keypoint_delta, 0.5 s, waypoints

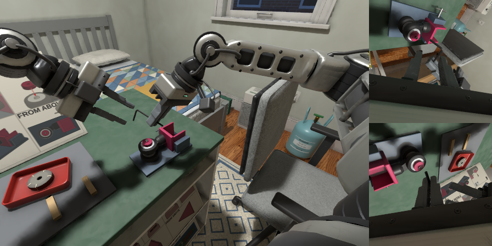R -78 243 333, -61 79 -7, -48 -44 -76, 3. L -146 220 335, 63 72 29, 41 -63 66, 33. Base. Camera 1219, 0 60 80, 100 0 0

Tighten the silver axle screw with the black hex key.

R499488509530518503547533501 L495513511499510489517492468 B500500500
